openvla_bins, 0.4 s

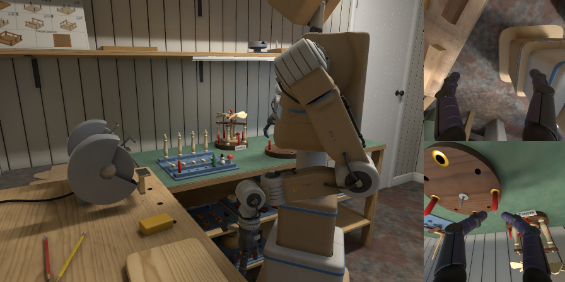R 338 -31 1603, -6 72 69, -99 2 -11, 26, tips 0 -21 146, 0 21 146. L 105 372 810, 2 97 24, 40 -22 89, 126, tips 0 75 146, 0 -74 147. Base. Camera 1263, -1 -97 -24

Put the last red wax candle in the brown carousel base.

56 131 110 127 86 117 52 128 128 128 128 128 128 128 128 128 128 128 128 255 128 128 128 128 128 128 128 128 128
